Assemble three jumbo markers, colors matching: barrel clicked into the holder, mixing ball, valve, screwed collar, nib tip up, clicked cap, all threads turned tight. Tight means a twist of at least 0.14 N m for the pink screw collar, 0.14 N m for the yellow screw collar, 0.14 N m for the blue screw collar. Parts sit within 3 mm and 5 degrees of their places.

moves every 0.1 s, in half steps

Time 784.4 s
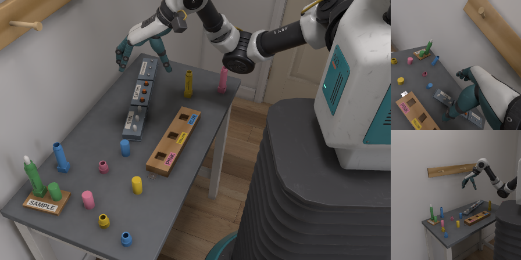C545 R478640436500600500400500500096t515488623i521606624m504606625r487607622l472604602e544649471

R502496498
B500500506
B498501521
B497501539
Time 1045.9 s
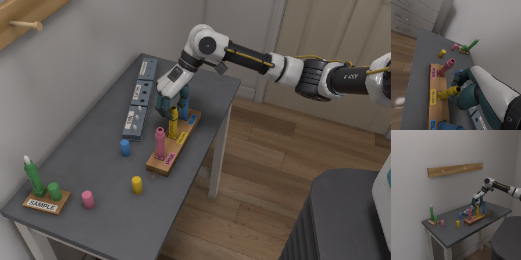C545 R496681440501600500416500445019t514530624i524564625m506564625r491540559l479540553e591644436

R502496496500594502500
R502496496502594502500r499501499l500501499
R502496496502596500500
R502496498502602500500
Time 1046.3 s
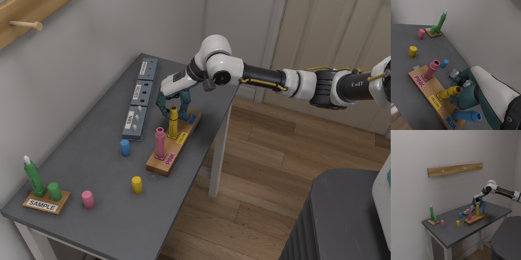C545 R496681440500600500400500508019t514530624i524564625m506564625r490541557l479541552e598651431

R500496498500606500500t503511497i499494498r500501499l500501499
R500496498502610500500
R502496498502610498500
R502496496502610498500
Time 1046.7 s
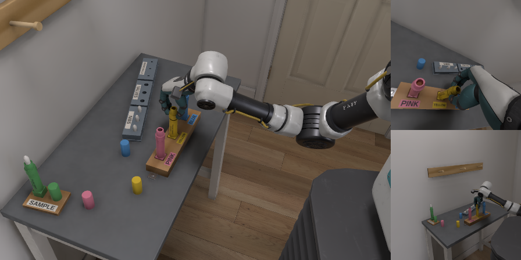C545 R496681440499600499431500572019t515530624i524564625m506564625r490542556l478542551e587665409

R502496496502610498500
R502496496502610498500
R502496496502598498500
R502496496500580498500
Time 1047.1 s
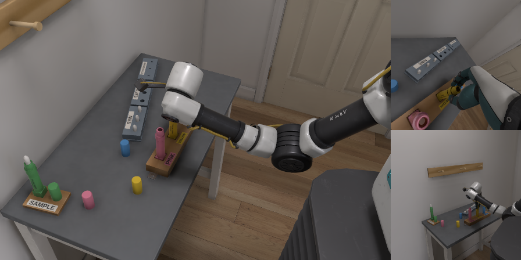C545 R496681440499600500497500600019t516530624i524564625m506564625r490542556l478542551e569664394

R502494496500550498500
hold
hold
hold
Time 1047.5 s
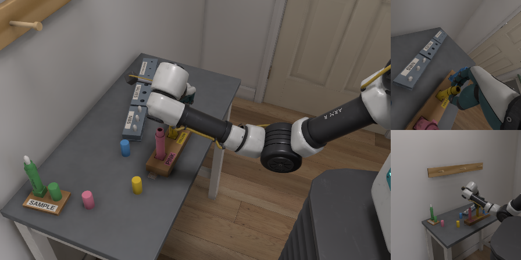C545 R496681440500600500519500598019t516530624i524564625m506564625r490542556l478542551e563662392

Rt500511497m500495498r500501500
hold
R502494496500502500500
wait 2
Rt500510498i499494499
Rt500504499i499497499m500498499
Rt500499500i500501500m500501500
R502494498t500497500i500503500m500503500
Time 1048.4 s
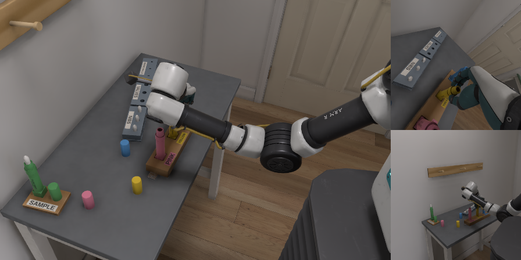C545 R496681440500600500519500598021t515529624i524565625m506565625r490543556l478542551e563662392

Rt500496500i500504500m500504500
Rt500493500i500507500m500508500r500498502l500499501
Ri500505500m500506500r500499504l501498505
Rl500498504
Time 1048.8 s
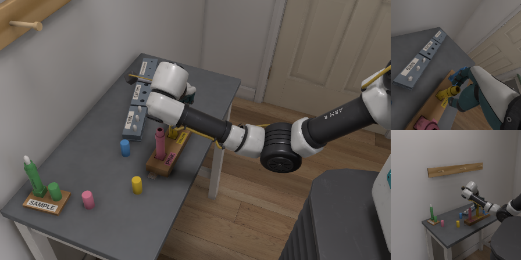C545 R496680440500600499519500598034t515523625i524572625m506572625r490541558l478541552e563662392

Rr500499506l501498504
Rl500499505
R502496498500498500500r500499505
R502496498500478500500r500500502
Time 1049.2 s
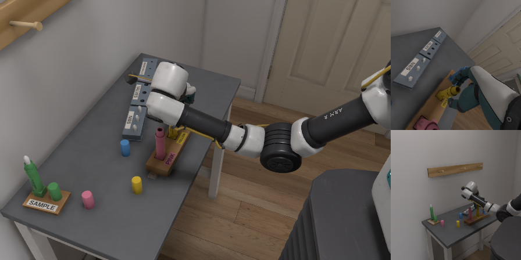C545 R496680440500600499519501598036t515521624i524572625m506573625r490540564l478539559e563662392

R504496500500450500500r500500502
R504496500500424502500
R504496500500404502500
R502496500500396502500
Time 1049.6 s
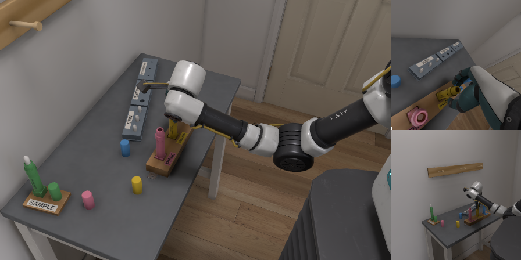C545 R496680440500600499473501596036t515521624i524572625m506573625r490540566l478539559e574666397

R502496500502394500500
R500496498500392500500
R500496498500392500500
R502496498498392502500
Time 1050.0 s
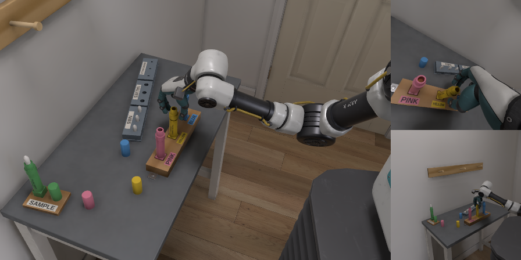C545 R496680440501600501415500552036t515521624i524572625m506573625r490540566l478539559e591661417

R502496498498394502500
R502496498498398500500
R500496498498404500500
R498494498496406500500
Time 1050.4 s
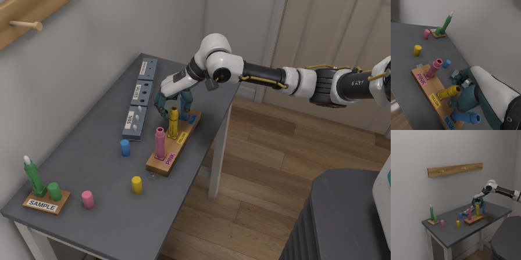C545 R497681440501600501401501484036t515521624i524572625m506573625r490540566l478539559e598647434

R498496500498408500500
R498496500498406500500
R498496498498402500500
R498494498498398502500
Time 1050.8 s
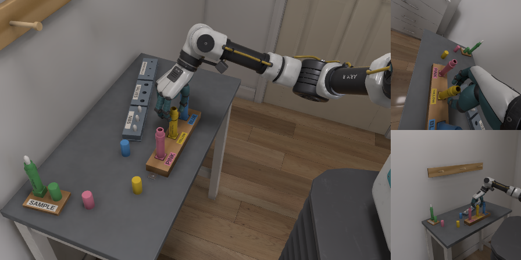C545 R496681440501600500432501427036t515521624i524572625m506573625r490540566l478539559e585644434

R500494496500410502500
R500496496500430500500
R502496498500460498500
hold
